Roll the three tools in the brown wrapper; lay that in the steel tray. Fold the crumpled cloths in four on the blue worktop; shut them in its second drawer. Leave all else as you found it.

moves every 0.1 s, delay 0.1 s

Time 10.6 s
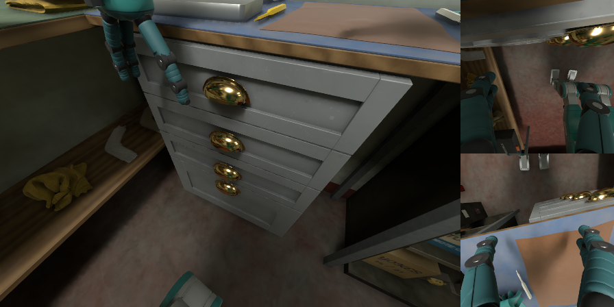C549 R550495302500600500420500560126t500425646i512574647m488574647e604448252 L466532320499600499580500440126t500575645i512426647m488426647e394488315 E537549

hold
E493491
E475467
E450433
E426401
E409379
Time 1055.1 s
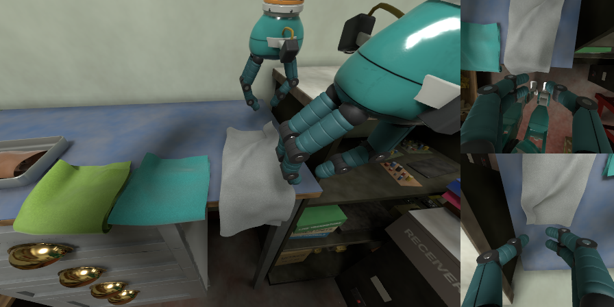C540 R520535337499599515401500490026t500478645i512521647m488521646e585468291 L525536283478596519597521511026t500522645i512479646m488479646e465465279 E494540

R486500502 L487500501 B497487500
R486500502 L486500502 B497486500
R485500502 L485500503 B496485500
R484500502 L484500503 B496484501
R484499502 L485500502 B496484501
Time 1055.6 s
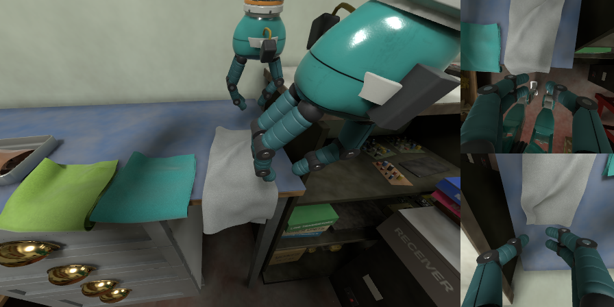C539 R512534339499599515400500491026t500478645i512521647m488521646e576467293 L516534285478596519597521509026t500522645i512479646m488479646e456463282 E494540

R485499503 L485500502 B496485500
R485500503 L485500502 B496485500
R485501502 L485500502 B497486500
R487500501 L487500502 B497487500
R489500502 L488500502 B497488500
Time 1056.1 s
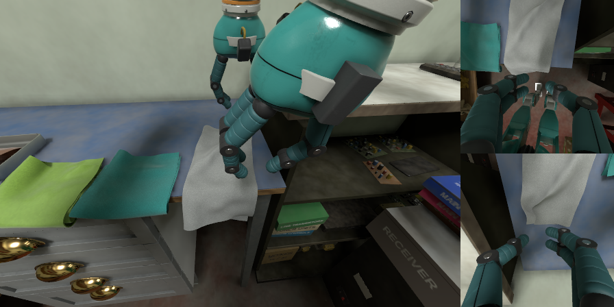C540 R505536342499599515400500490026t500478645i512521647m488521646e570471296 L510537289478596519597521510026t500522645i512479646m488479646e450465285 E494540

R490500502 L490500501 B497490500
R491500501 L491500501 B498491500
R492500501 L493500501 B499493500
R495500501 L495501501 B499495500
R498500501 L497501501
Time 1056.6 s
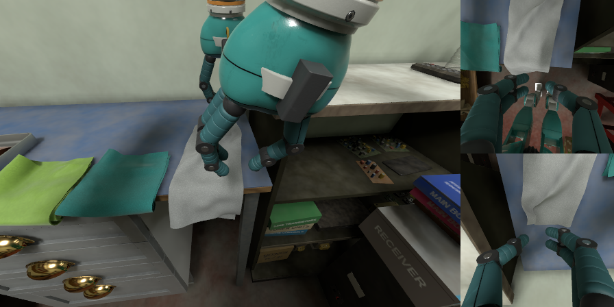C540 R498535339499599515400500491026t500478645i512521647m488521646e562470292 L503536285478596519597521509026t500522645i512479646m488479646e443464281 E494540

hold
hold
hold
hold
hold
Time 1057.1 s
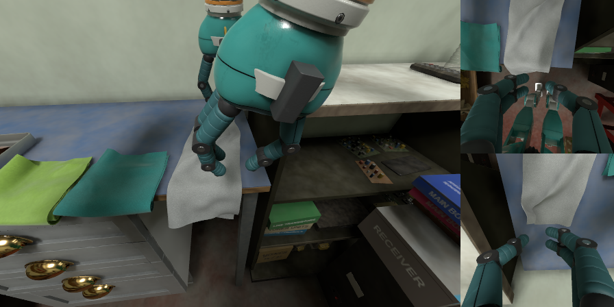C540 R497535339499599515400500491026t500478645i512521647m488521646e561470292 L502536285478596519597521510026t500522645i512479646m488479646e442464281 E494540

Rt500498500i500502500m500502500 L498500501500501497500t500502500i500498500m500498500
L496501502500501494500
L493502503501501490500
L491503504501502486500
R500499501500499502500 L491503504501503485500
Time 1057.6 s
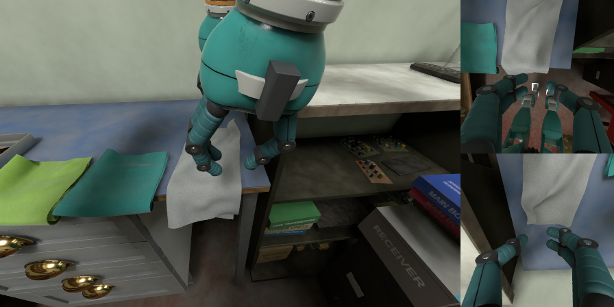C540 R497535339499599515400500491030t500476645i512523647m488523646e561470292 L500536286486597520599512508030t500524645i512477646m488477647e435465281 E494540

R499497501500499505500 L491503503501503485500
R500497502500498508500 L491502503501504485500
R500497502500497510500 L491501503501504485500
R499498500500497511500 L490500502502504485500
R499497498501497512500 L490500501502504485500
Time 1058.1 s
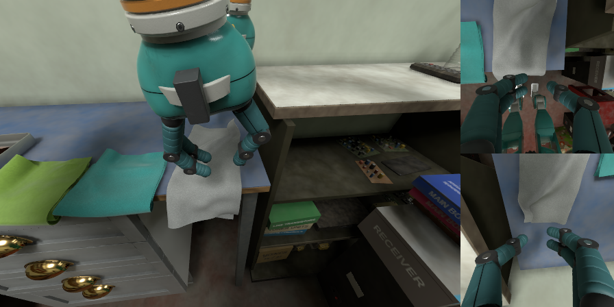C540 R496534340486598515402488487030t500476645i512523647m488523646e569472291 L496537288518596521598481502030t500524645i512477646m488477647e409471274 E494540

R499498494502498512500 L490500501502504485500
R499498492503498512500 L491500501502504485500
R498499490503498511500 L491499499502504485500
R498499487504499511500 L490498499502504485500
R499499485505499511500 L490499498502503485500
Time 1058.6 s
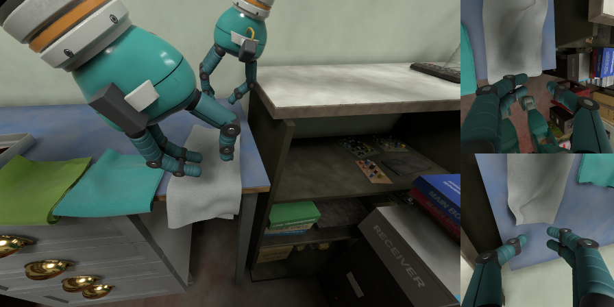C540 R495532336465592519407468482030t500476645i512523647m488523646e582476288 L492537288545586522589455494030t500524645i512477646m488477647e390476261 E494540

R500499483505499511500 L490499497502503485500
R501499482505499511500 L491498496502503485500
R501499481505499511500 L490498496502503485500
R502501480505499511500 L490498495503502485500e480499474
R503501479506499511500 L491498494503502484500
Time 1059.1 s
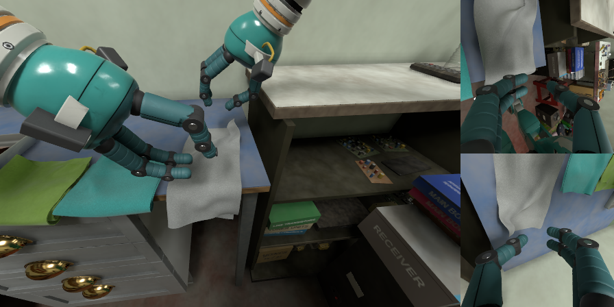C540 R495532328449582526414454477030t500476645i512523647m488523646e594481283 L487535286566571522574434488030t500524645i512477646m488477647e379478250 E494540

R504501479506500511500 L491498492503501484500
R505502479505500510500 L491499492503500485500
R505501482505499509500e520510485 L493499492503500487500
R504501485504499507500 L494500494502499490500e493504486
R504502486504500507500 L495500493502499491500e492521476
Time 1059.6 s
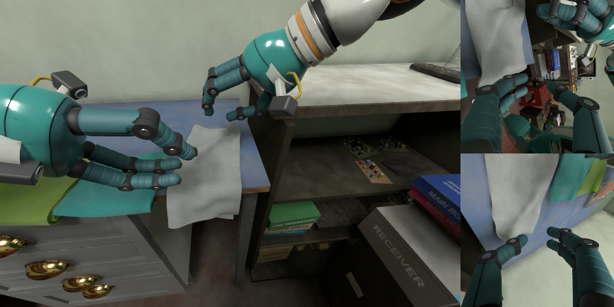C540 R497532316434566534425441470030t500476645i512523647m488523646e607489273 L483534283584548526552417483030t500524645i512477646m488477647e371478237 E494540

R505501485504500508500 L495500491503498489500e491536465
R507504483504499508500 L494501489504497488500
R508504482505499509500 L494502488504497488500
R509502481506500510500 L494501487505496488500
R510504480506500510500 L493504485505494487500
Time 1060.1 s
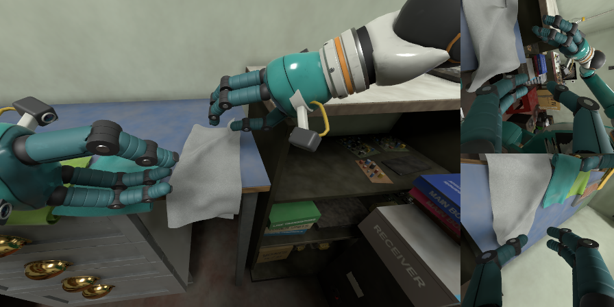C540 R500532309425555538434434465030t500476645i512523647m488523646e614495264 L480533278590530531537409481030t500524645i512477646m488477647e368495219 E494540

R510506480506499510500 L493506484505492488500
R511507481505499511500 L494508485505491489500
R512507482505499511500 L495509486506490489500
R513508483506500511500 L495511486506489489500
R513509483506500511500 L495513486506489490500
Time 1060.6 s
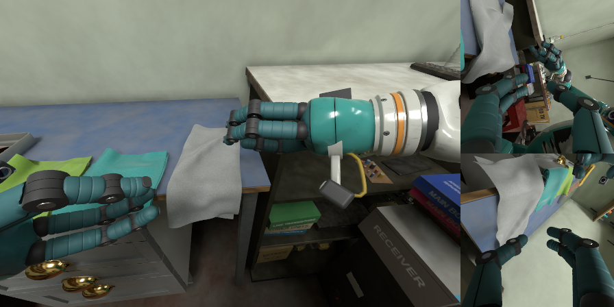C540 R506535297415533542449426456030t500476645i512523647m488523646e624507242 L476536270587505548519405475030t500524645i512477646m488477647e384523180 E494540

R512511484505499511500 L496515488506489491500
R511512485505499511500 L497517490506488492500
R511513487505499511500 L497519492506488492500
R511514487505499512500 L497521493506488493500
R510514489505500512500 L497523496506488493500
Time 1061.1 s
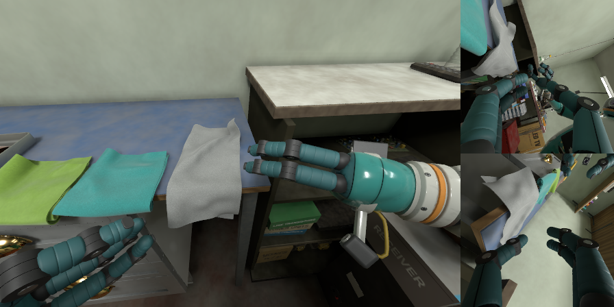C540 R512540290411514543464422449030t500476645i512523647m488523646e626513228 L473543266576487564511406469030t500524645i512477646m488477647e407533159 E494540

R509516490504500511500 L497526499506488492500
R507518491504499511500 L497529501505488492500
R505519492505499511500 L497532504505487492500
R503520493505499511500 L497530506504489493500
R500522495504499511500 L498523505503492494500
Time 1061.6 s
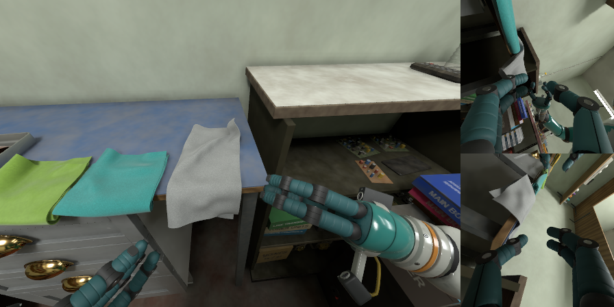C540 R516550284410488542483421441030t500476645i512523647m488523646e620524218 L471559266554469578505409460030t500524645i512477646m488477647e438540157 E494540

R498523496504500511500 L499516503502494496500
R495524497505500511500
R493526497506499511500
R490527498506499510500 L500500500
R489526499505500509500
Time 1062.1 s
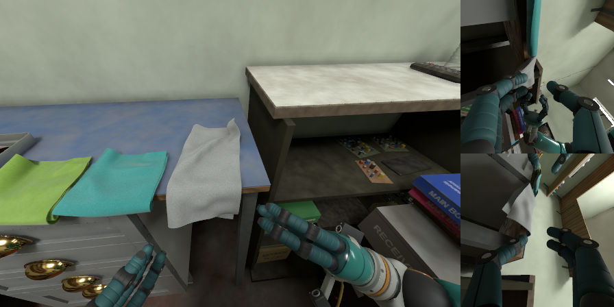C540 R514563282414466538500426433030t500476645i512523647m488523646e604537219 L470565267547464581504409458030t500524645i512477646m488477647e443541160 E494540

R491520500504500507500
R494512500502500505500
R498505500
R500502500500500500500
hold
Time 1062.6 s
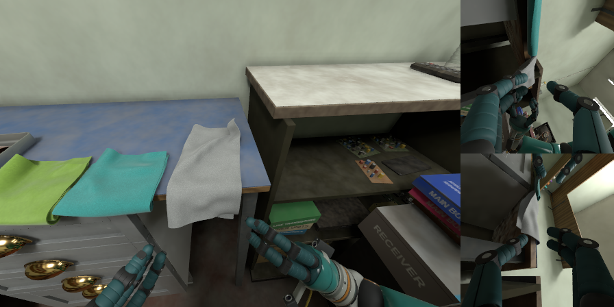C540 R511570282418456536507429430030t500476645i512523647m488523646e593541222 L470565267547465581504409458030t500524645i512477646m488477647e443541160 E494540

hold
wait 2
R500499500 L499500500
R500498500
hold
hold
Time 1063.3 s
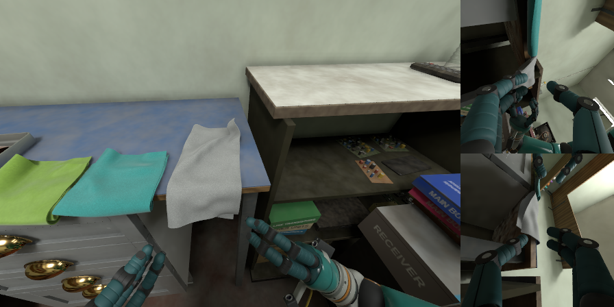C540 R511570282418456536507429430030t500476645i512523647m488523646e594541222 L470565267547465581504409458030t500524645i512477646m488477647e443541160 E494540

R500499502
R499499505
R498497508
R497496509
R495497509
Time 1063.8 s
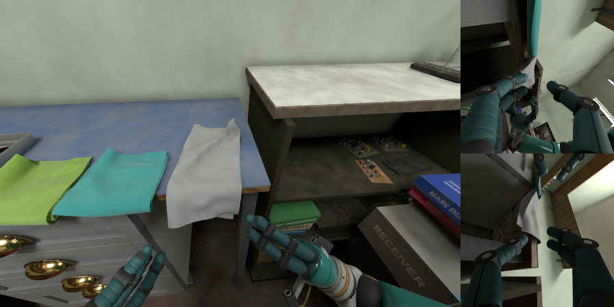C540 R511568284418456536507429429030t500476645i512523647m488523646e593541224 L470565267547465581504409458030t500524645i512477646m488477647e443541160 E494540

R493497507
R492497505
R492498504
R491498504
R491498505
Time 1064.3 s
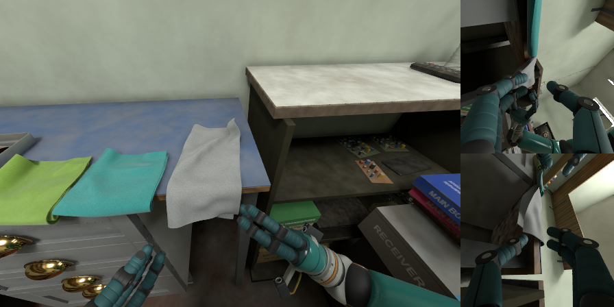C540 R507567287418456536507429429030t500476645i512523647m488523646e591541226 L470565267547465581504409458030t500524645i512477646m488477647e443541160 E494540

R491497504
R490498502
R489498501
R488499500
R490499499
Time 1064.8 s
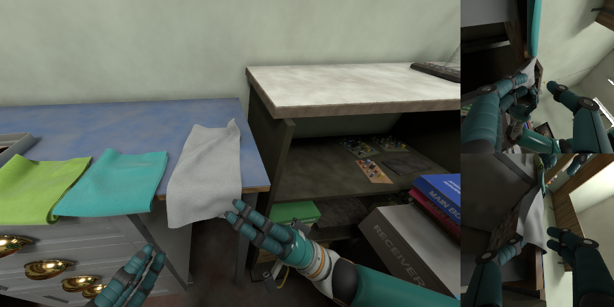C540 R501566289418456536507429430030t500476645i512523647m488523646e588542227 L470565267547465581504409458030t500524645i512477646m488477647e443541160 E494540

R494500499
R498500500
R499500500
hold
hold
Rt500504500i500496500m500496500
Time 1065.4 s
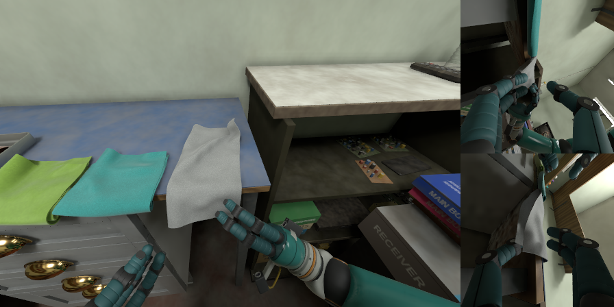C540 R499566289418456536507429430030t500476645i512523647m488523646e587543227 L470565267547465581504409458030t500524645i512477646m488477647e443541160 E494540

Rt500505500i500495500
Rt500505500i500495500m500496500
Rt500505500i500495500m500496500
Rt500505500i500495500m500496500
Rt500505500i500495500m500496500
Rt500505500i500495500m500496500
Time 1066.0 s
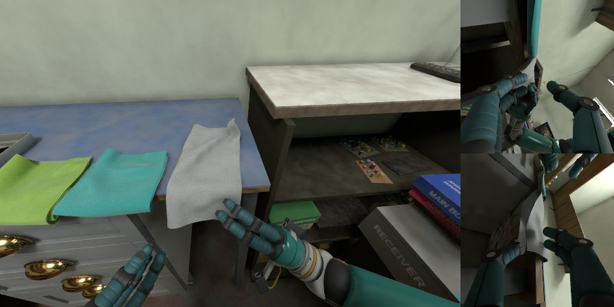C540 R499566289418456536507429430015t500484645i512516647m488516646e587543227 L470565267547465581504409458030t500524645i512477646m488477647e443541160 E494540

Rt500505500i500495500m500496500
Rt500505500i500495500m500495500
Rt500505500i500495500m500495500
Rt500505500i500495500m500495500
Rt500505500i500494500m500495500
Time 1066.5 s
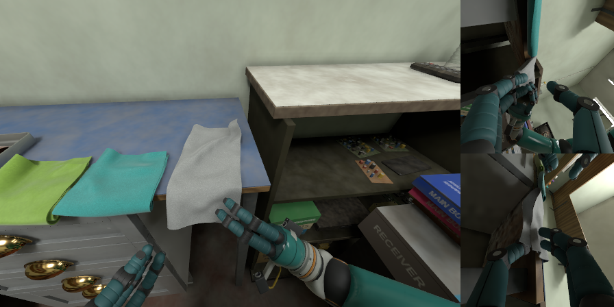C540 R499566289418456536507429430002t500491646i512509647m488511647e587543227 L470565267547465581504409458030t500524645i512477646m488477647e443541160 E494540

Rt500506500i500494500m500494500
Rt500502499i500492499m500493499
Ri500492498m500491498
Rt500509496i500493496m500493497
Rt500518492i500488493m500488494
Rt500525487i500482490m500483491
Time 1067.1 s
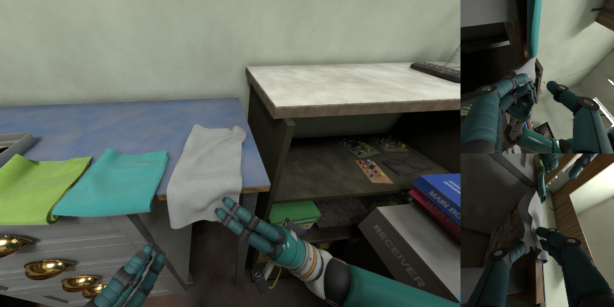C540 R499566289418456536507429430001t500489647i512506648m488508648e587543227 L470565267547465581504409458030t500524645i512477646m488477647e443541160 E494540

Rt500527486i500479490m500480490
hold
R500499499
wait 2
R500499499
hold
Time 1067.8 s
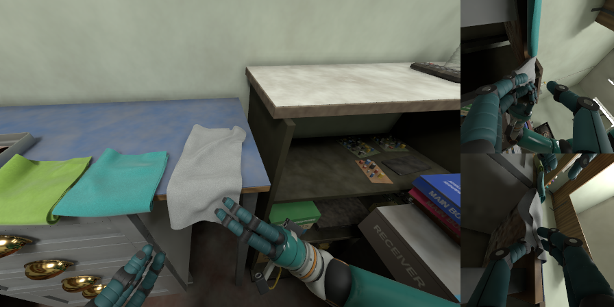C540 R499565288418456536507429430000t500491647i512507648m488509648e587543227 L470565267547465581504409458030t500524645i512477646m488477647e443541160 E494540

hold
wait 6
R500498498497500500500
R500496496494500499500
R501493493490500499500
R501491492486500499500
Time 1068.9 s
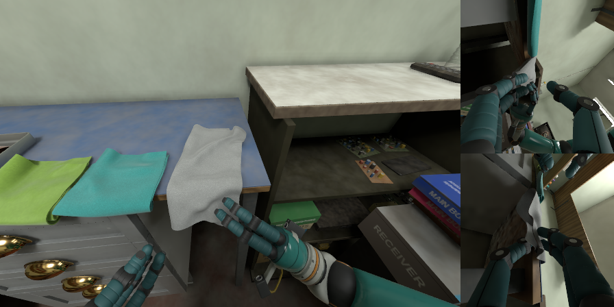C540 R499565288417458538506426433000t500491647i512507648m488509648e589542225 L470565267547465581504409458030t500524645i512477646m488477647e443541160 E494540

R501491492484500498500e522492487
R501491492484500498500i500479489
R501491493485500499500
R501493494485500499500 L500500499
R500492495485500498500
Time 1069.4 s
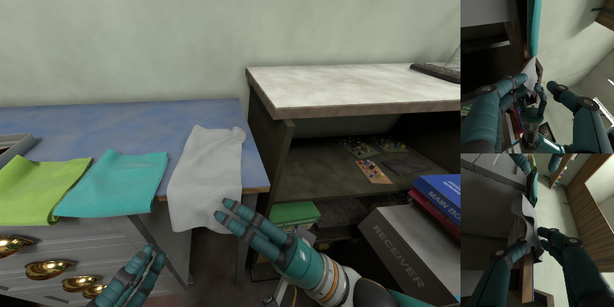C540 R499561284417472548504410456000t500491647i512507648m488509648e600539217 L470565267547465581504409458030t500524645i512477646m488477647e443542160 E494540

R501492496485500498500
R501494497488500499500
R500496497492499500500
R500498499496499500500
R500499500
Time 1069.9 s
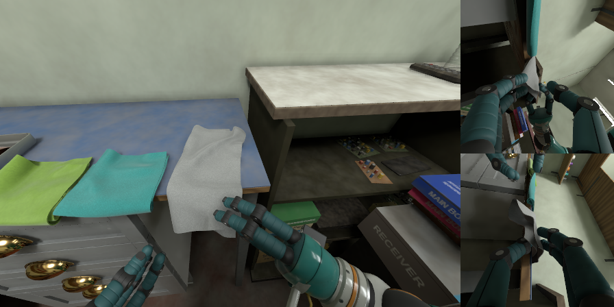C540 R500557282416486552502403478000t500491647i512507648m488509648e606536213 L470565267547465581504409458030t500524645i512477646m488477647e443542159 E494540

hold
hold
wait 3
L501502502501500500500t500503500i500497500m500497500
L502504504503501501500
L502506508504501501500m500498500e506507516
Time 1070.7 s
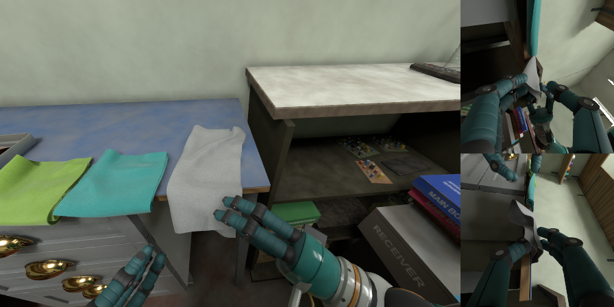C540 R500557282416487552502402479000t500491647i512507648m488509648e606536213 L470565267547464580504410457033t500525645i512476647m488475647e443542161 E494540

L503508510505501501500e509508521
L504508511506501501500e508508523
L504506511506501501500e505507523
L505506511505501501500
L506503511506501501500
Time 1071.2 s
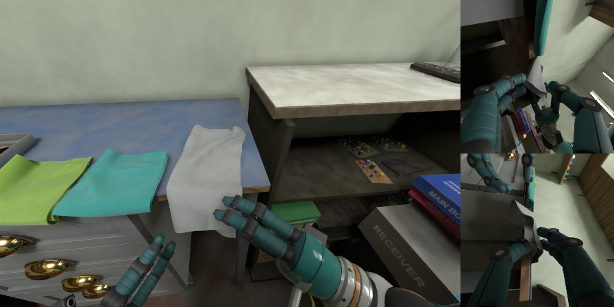C540 R499557282416487552502402479000t500491647i512507648m488509648e606536213 L472569272549457575505415448036t500527645i512474647m488474647e446546173 E494540

L506502511505501501500
L506501511
L506500511
L506499511
L507496511
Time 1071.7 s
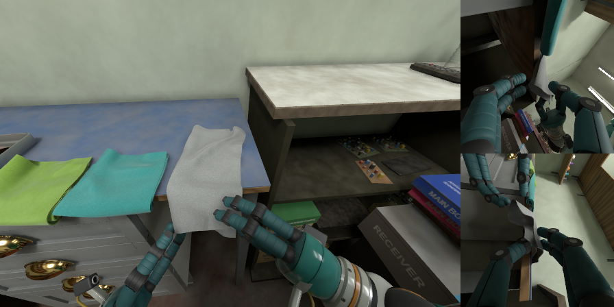C540 R500557282416487552502402479000t500491647i512507648m488509648e606536213 L475570278551453572505418443036t500527645i512474647m488474647e447548180 E494540

L507494511
L506494509
L505496506
hold
hold
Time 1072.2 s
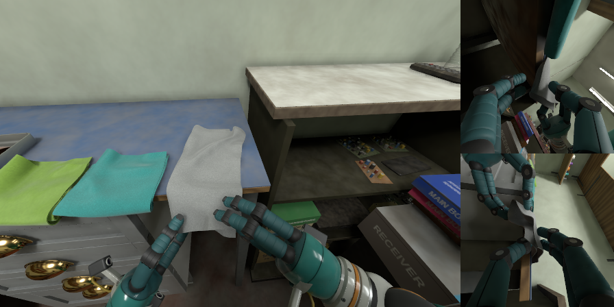C540 R500557282416487552502402479000t500491647i512507648m488509648e606536213 L478567283551453572505418443036t500527645i512474647m488474647e448548182 E494540

hold
Lt500495500i500505500m500505500
hold
Lt500495500i500505500m500505500
Lt500495500i500505500m500505500
Lt500495500i500505500m500505500
